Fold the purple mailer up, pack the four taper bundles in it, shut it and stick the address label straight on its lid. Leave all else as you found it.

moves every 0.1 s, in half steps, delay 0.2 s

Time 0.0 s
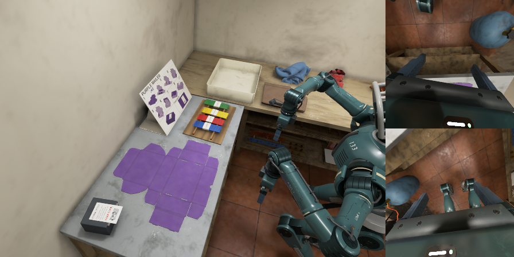C544 R615710466500600500556500583110e671665515 L581717387500600499444499417110e610679320

hold
B501501500
B503505501
B507510503
B510515504
B513520505
B516525506
B519529507
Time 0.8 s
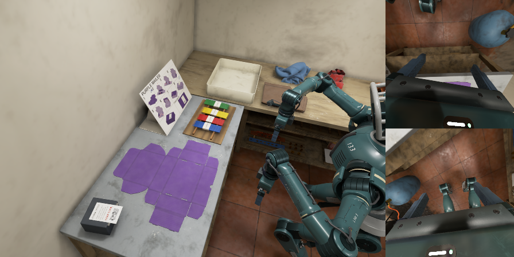C544 R610710463500600500555500583110e666665513 L577717384500600499445499417110e606679318

B521532508
B523534509
B524536510
B525538510
B525538510
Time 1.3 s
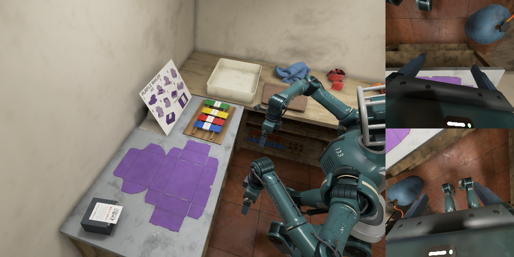C544 R592710454500600500553500585110e647665505 L561717374500600499447499415110e592679308

B525539510
B525538509
B524537509
B523535509
B521531508
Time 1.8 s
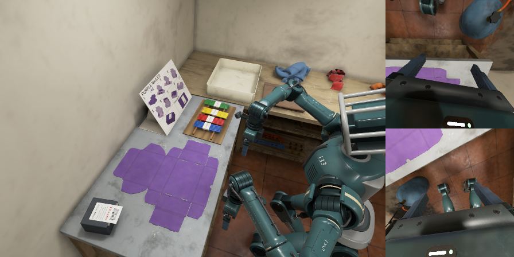C544 R569710440500600500550500587110e621665493 L541717359500600499450499413110e574679295

B519528507
B516525507
B514522506
B511517504
B508512503
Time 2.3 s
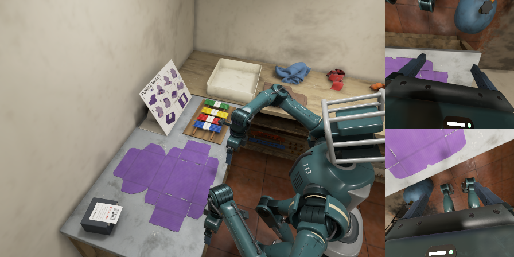C544 R550710429500600500547500588110e601665483 L524717347500600499453499412110e560679283

hold
hold
hold
hold
hold
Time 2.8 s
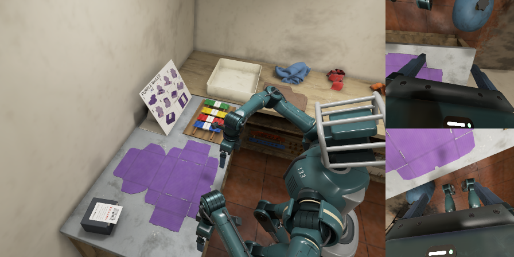C544 R544710425500600500546500589110e595665480 L519717343500600499453499411110e555679279

hold
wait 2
L495500503501502503500
L488502505502506507500
L479502508503508511500
L469502513503512516500
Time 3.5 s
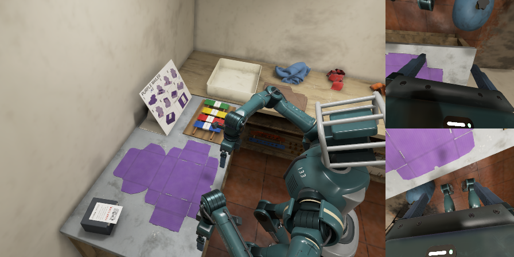C544 R544710425500600500546500589110e595665480 L519717343499600500453499412110e555679279

L457500518503518522500
L447498521504524528500
L440496525504530535500
L434490529502534539500
L426484535500540546500
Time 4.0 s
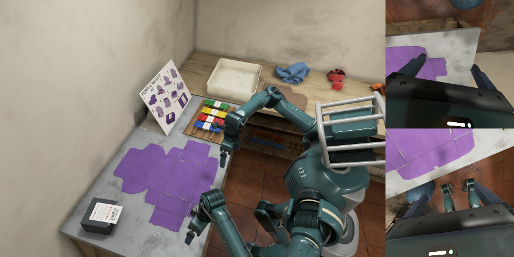C544 R544710425500600500546500589110e595665480 L508717347481598504440492420110e554679280

L420474540498544552500
L419464543494550557500
L422454548489554561500e492510504
L425442558482560570500e490512505
L435434565476562574500e489510507
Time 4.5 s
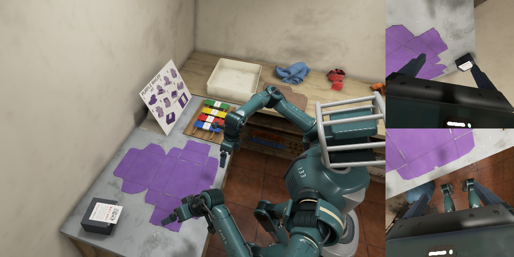C544 R544710425500600500546500589110e595665480 L488711357445581517424459449110e553679282

L447422573470564581500e489508507
L462414578466566586500
L479408586460566592500
L497408587456564597500
L517412592453562601500e486512510
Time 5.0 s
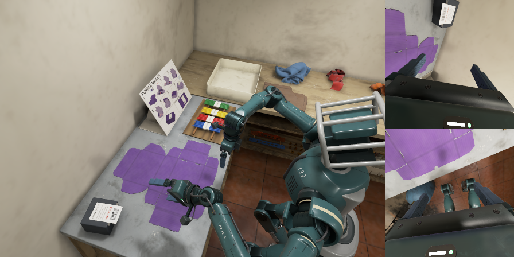C544 R544710425500600500546500589110e595665480 L473692375418539542459409504110e550680284

L533420593452560604500
L549432591451558606500
L559450584452554604500
L565474578450552604500
L565500571449550601500
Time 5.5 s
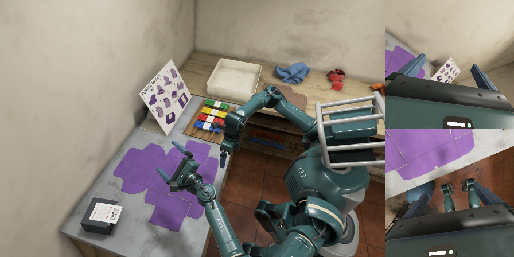C544 R544710425500600500546500589110e595665480 L480671399436495577556429542110e546681287

L562524562447550599500
L558546550446550596500
L552568535444550591500
L543584524443548587500
L532598510442550584500e479500533
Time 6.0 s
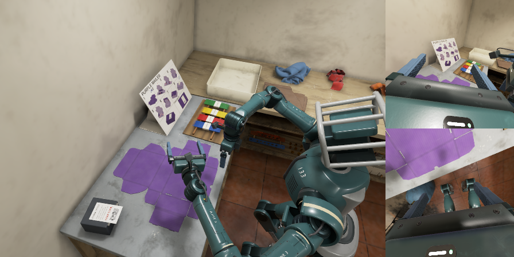C544 R544710425500600500546500589110e595665480 L496675416482502598596522517110e540682294

L518604495441550580500e479506533
L504604480438548575500e481502532
L493598468440546569500e480502536
L484590459440544563500e483502532
L473580452442542555500e483504534
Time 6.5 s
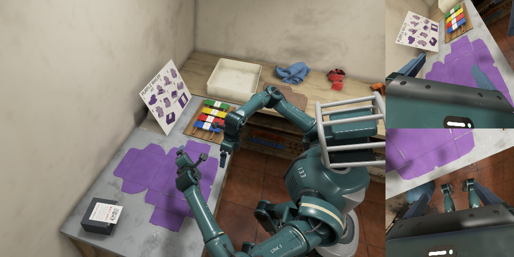C544 R544710425500600500546500589110e595665480 L501700416505552586551573454110e535682302

L468566448444540549500e486500531
L465554447447536542500e486504531
L463540446449530534500e490502526
L463530446453526529500e490502526
L466522449456522526500e490504524
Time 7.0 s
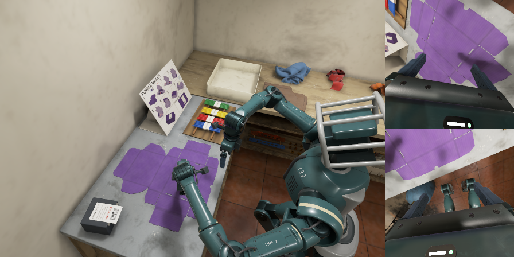C544 R544710425500600500546500589110e595665480 L494719404497587549496548413110e531683310

L470514455462518521500e494502519
L475508460465516516500e494502519
L477504465471512512500e495502515
L483500474479508508500e496500511
L488502479483506507500e498502508
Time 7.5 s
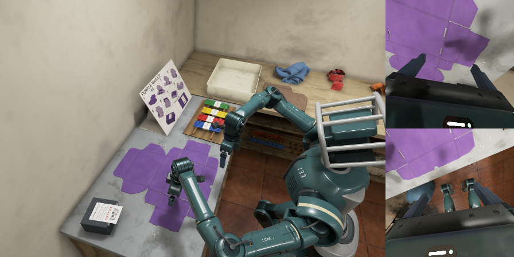C544 R544710425500600500546500589110e595665480 L486724392484597517473512404110e529684316

L492500487488504505500e498502506
hold
L499500497
hold
L500500500
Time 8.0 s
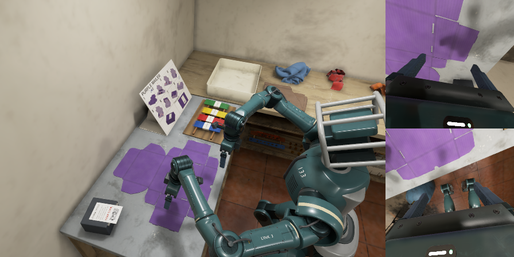C544 R544710425500600500546500589110e595665480 L484724388480598506469500405110e528684318

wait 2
R468502542506496514460 L468510502501500504460
R434504582512494527460 L437522507503502509460
R419510602513494531460 L424532509503502509460
R417514602514492534460 L426538508503502509460
R417518602514492534460 L431546505504502508460
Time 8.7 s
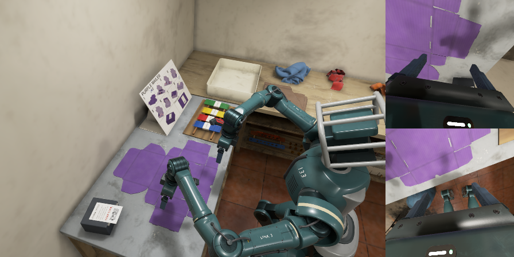C544 R538711433491600504544501590097e597665483 L477726388477597507469500405101e528685320

R418526598515492532460 L437552505502502507460
R420534594515492532460 L448560506503500505460
R423542591513494531460 L458562506501500504460
R424550587512494529460 L470560503501500503460
R425558583510494526460 L480556502501500503460
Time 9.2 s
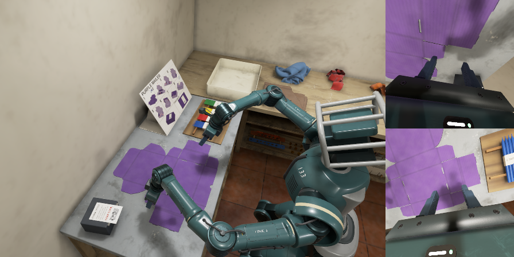C544 R516716459462592514538501593052e601671491 L460738390472595510468500405056e526691328

R430568574510494522466 L491546501500500500462
R433578567508496520500 L497538501
R439588554506498513500 L499530502
R449590542504498508500 L501526498
R464588526 L500516500
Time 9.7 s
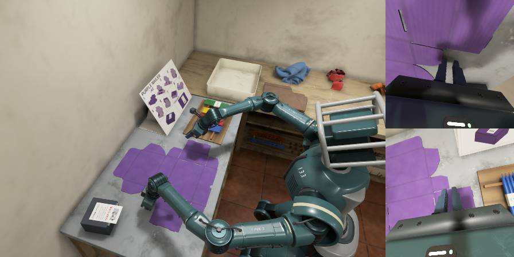C544 R498733479443580519533500594007e600684494 L455751390471595510468500405011e525697332

R477580514
R489564503 L500510500500500500500
R496546499
R498524499
hold
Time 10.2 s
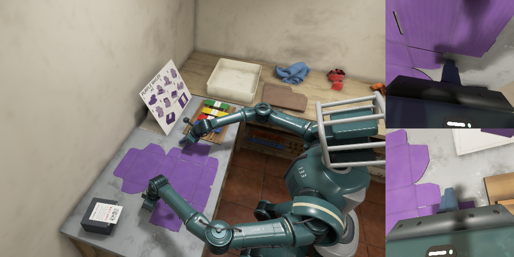C544 R489753486441578520532500595000e595697488 L456754390471595510468500405000e525698332

R498510499
hold
R499510497
R501504490 L507504498
R504500480 L513500498
R511498472 L523500501
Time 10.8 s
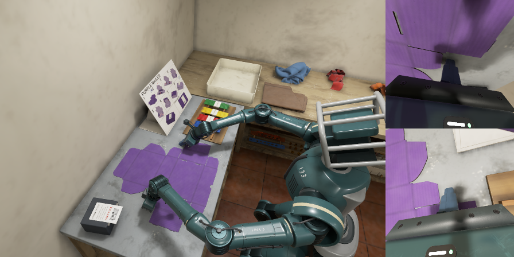C544 R489755486440577521532500595000e595698488 L456754390470595510468500405000e525698332

R520498471 L528498505
R529498480498502493500 L535498501
R541500484494500486500e510480516 L544500493499500497500
R549504486493500483500 L548502488497500495500
R548504488493500481500 L548502488497500495500
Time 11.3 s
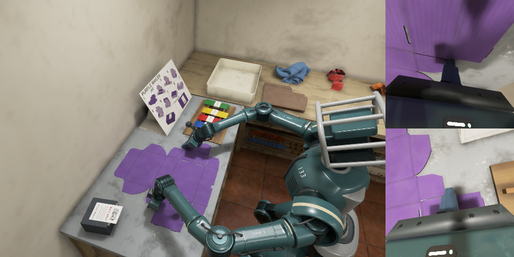C544 R494755480443580520532500595000e596696490 L463753391471595510468500405000e526697327

R548504488493500481500 L550500489499500496500
R548504488493498481500 L550502487499500496500e508490467
R550504489493500483500 L550502487497500495500
R550506489493500481500 L550502489497500495500
R548504488495500482500 L548502488497500495500
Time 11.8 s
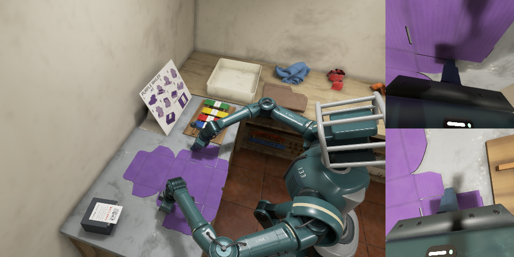C544 R507755477456589514532500595000e600692495 L476753387474596509468500405000e528697318

R546502487495500482500 L549502486499500496500
R549500486493500483500 L550502487499500496500
R548500488493500483500 L549502486497498495500
R547502490495498482500 L548502488497500495500
R544502489495498484500 L546502487499500496500
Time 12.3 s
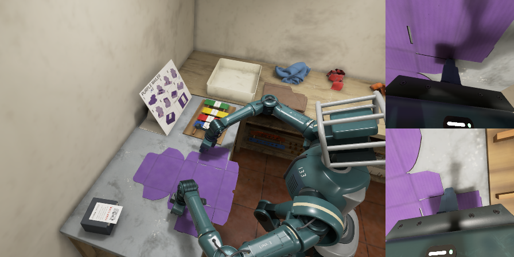C544 R520756474471595510532500595000e603690498 L489753384477597508468500405000e530696311

R528502492495500488500 L530502493
hold
R501502498
hold
R497500501 L498500499
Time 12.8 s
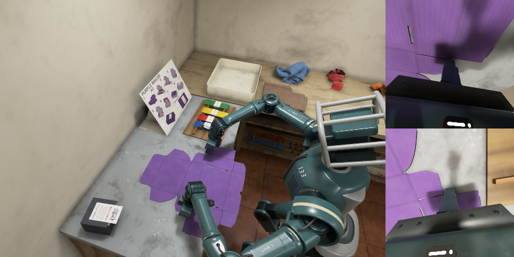C544 R527756472481598506531500595000e605689500 L496754382480598507468500405000e532696307

R488498511 L486498491
R480490517500498500540 L471494485501494498540
R489468503499504502540 L459482483509474490540
R508448482497514501540 L458470487520454483540
R534450446494534500540 L470466490524440476535
R553468414490552499540 L484472497526436471500
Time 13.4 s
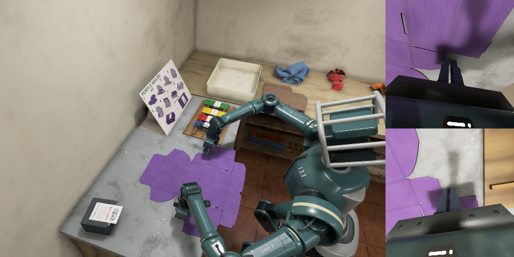C544 R525753473480598506532500595010e604688499 L491752380482598508475503403011e532696307

R563484396486562498539 L497478503524438464500
R564492392485566495500 L504482506522440459500
R561498396481568494500 L510486507519444454500
R558502397477570495500 L510486507518444449500
R552504403473572493500 L511488506517446447500
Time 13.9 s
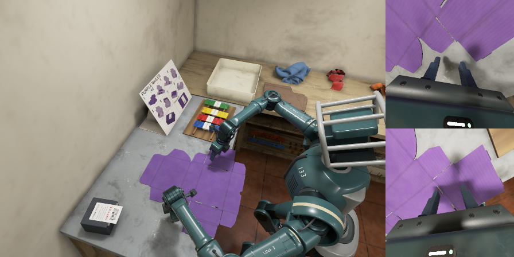C544 R538745453484599505570508571055e604683498 L487745379503597525533523409046e532696306

R546506408471572493500e487506488 L510486507515450446500
R544508409469572492500 L510488507516452444500e499512504
R544508407469570492500 L510488507514452442500e499508502
R546510401468564494500 L509488505515456440500
R552516397473558493500 L508488507516458438500
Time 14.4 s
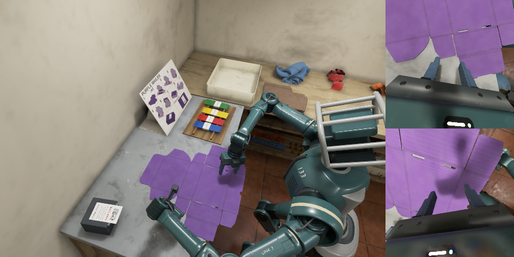C544 R551746427489599490599512512067e600684494 L490741381531582548579506439046e532699307

R551522405481538494500 L506488506516458438500
R546530422489518496500 L506486506516460438500
R530544451 L504486506516462436500
R515556473497500497500 L504488506514462435500
R499560491 L503488503515464433500
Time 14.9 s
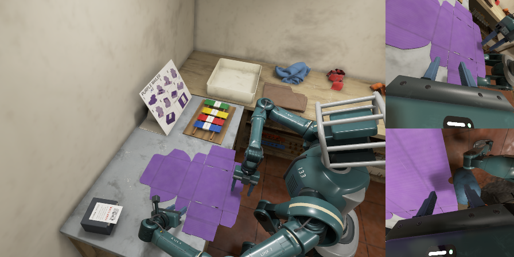C544 R564751403487596476595505470067e594689488 L492738382546550573588464470046e533704307

R489554501 L503486503517466434500
R491536503 L501488503517466432500
L500490506516470438500
R499502502 L510492528503492463500
L520498555493516489500
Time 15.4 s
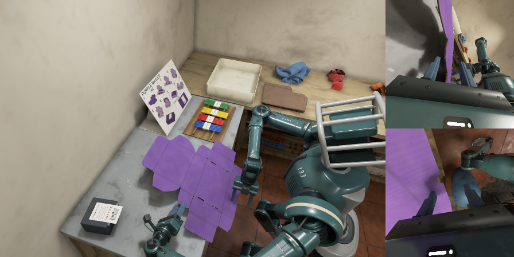C544 R565764400489596474595503470067e592697485 L492735383538511592558420486046e538712301

L526500571487528502500
L526504569484532505500
L527504565481534507500e464484579
L527504561483532507460
L517502539490522505460
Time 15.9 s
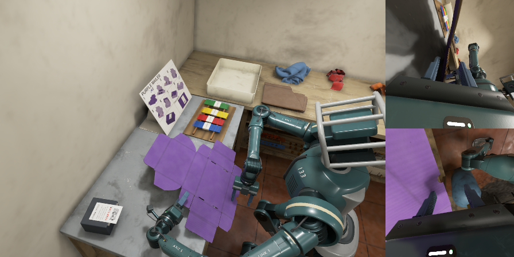C544 R565764400488596474595503470067e592697485 L497734396548510587544412485046e533713310

L506502514496508501460
L500500500498500499467
hold
hold
hold
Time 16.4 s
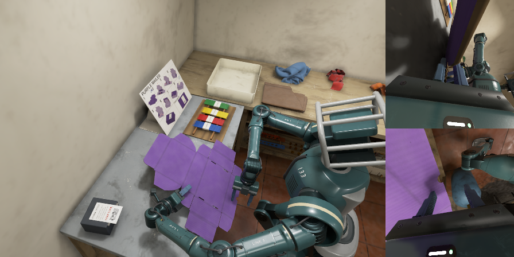C544 R565764400488596474595503470067e592697485 L501735405561518577544412486015e529711321

hold
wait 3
R501498498 L500500500501500503500
R505490497 L500500500508502520500
R509482497502500501500 L503502499515502538500
R511476497501500503500 L503504499516500549500
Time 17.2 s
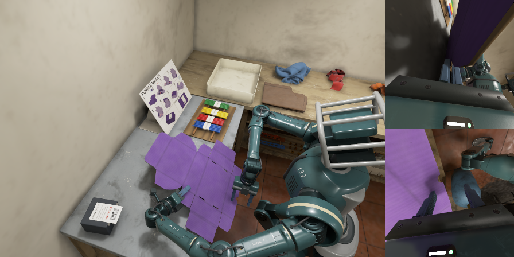C544 R565764400489596474595503470067e592697485 L501735405560519577546413485003e529711321

R509476497501500503500 L505506497516500549500
R503474499501500504500 L505514497517500552500
R501474498503500505500 L507522498517500552500
R500474500502500507500 L509532497517500552500
R497476501503500509500 L511538497517500552500
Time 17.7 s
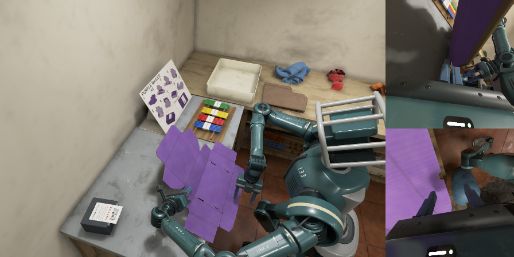C544 R567757399486596475595506470067e592693485 L502736404550532581578442475003e531710313

R488486505507502519500e497476495 L512534495519500552500
R479498506510502528500e494478487 L514524496517502552500
R474506509510500535500 L516514497517502552500
R472510510512498535500 L518508495517502552500
R472512510512500535500 L519504493516500549500
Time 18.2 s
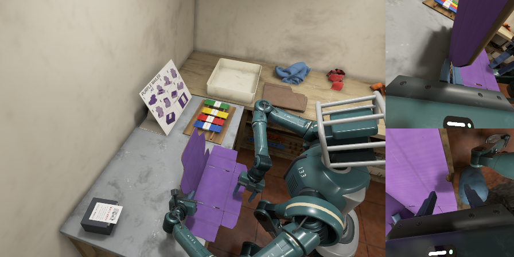C544 R564754400470593481592524470067e592688484 L505743403533538586594487470003e537711302

R467516511512500535500 L519504493515502545500
R465520512512500535500 L514504496510502528500
R465520512511500533500
R479512506506500521500
hold
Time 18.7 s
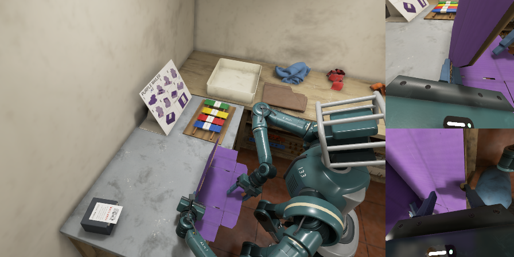C544 R556758403442581490580554475067e590690481 L508744402518538591592525471003e543711293

R497500501501500503500
hold
hold
R492502499497502491500 L499500502498502493500e494494504
R487502500493504481500 L499500502495502488500
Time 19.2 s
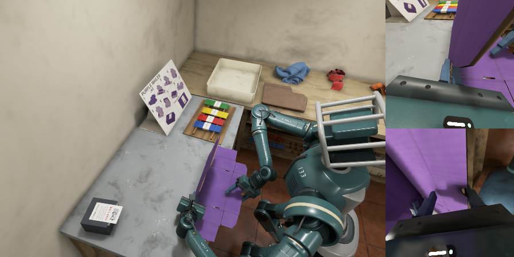C544 R554759404436577491576560476067e589692480 L508744402518538591592525471003e543711292

R489496503490502465500e510480514 L497500501494502486500
R497488501486500453500e514470521 L501502503495502484500
R497486501481502448500 L501502503493502483500
R498484499479502447500 L503500503495502484500
R496484499480502445500 L503502503495502488500
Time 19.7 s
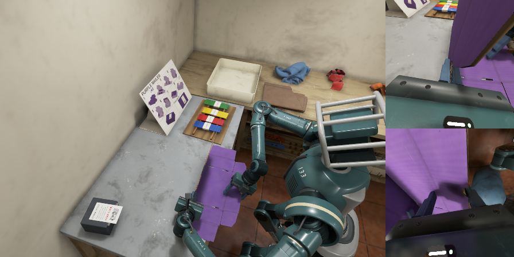C544 R553758404459590485589535471068e590688482 L507744402521539590594516471003e542710294

R496484501482500446500
R491484501482500450500
R482480505484502459500
R461472511492502480500
R442462517501502504500
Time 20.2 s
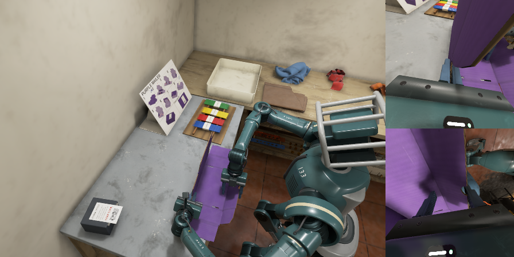C544 R553754404503596471594488470067e591691484 L506744402523539589595511471003e541710295

R434458521508502528500
R437458520514500542500
R446460516518500550500
R465462512516502549460
R516464501511502533460
